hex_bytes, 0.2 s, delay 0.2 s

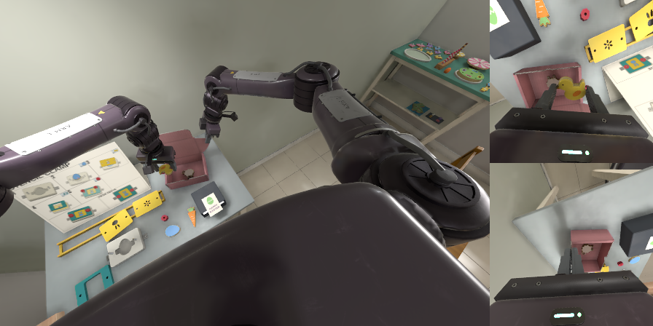R -167 582 459, -33 94 -11, 33 0 -94, 2. L -317 578 312, -10 100 -1, -99 -10 -8, 58. Base. Camera 729, 0 86 50, 100 0 0

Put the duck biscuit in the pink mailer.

800800800800800800F607887358FF8767017FF7F8800800800
